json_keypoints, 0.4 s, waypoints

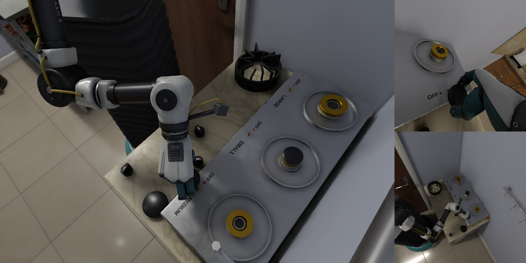R 371 -509 120, 0 -1 -100, 21 -98 1, 56, tips 15 10 124, 24 80 125, 6 81 125, -10 41 57, -21 41 52. Base. Camera 492 -700 683, -20 50 -84, 97 22 -9
{"arm": {"points": [370.9, -507.7, 240.5, 363.0, -472.0, 120.0, 378.8, -546.1, 120.9], "thumb": [14.7, 10.1, 124.3], "index": [23.8, 80.5, 125.2], "middle": [6.0, 81.3, 125.4], "ring": [-9.9, 41.4, 56.7], "little": [-21.5, 41.1, 51.7]}, "base": [0.0, 0.0, 0.000]}

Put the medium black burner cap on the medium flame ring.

{"arm": {"points": [469.5, -559.8, 260.5, 462.1, -532.8, 139.9, 476.9, -591.7, 141.1], "thumb": [15.3, 25.5, 122.4], "index": [22.9, 72.6, 124.4], "middle": [6.0, 73.1, 123.4], "ring": [-10.3, 42.7, 56.0], "little": [-21.2, 41.5, 51.3]}, "base": [-0.1, 0.0, -0.001]}
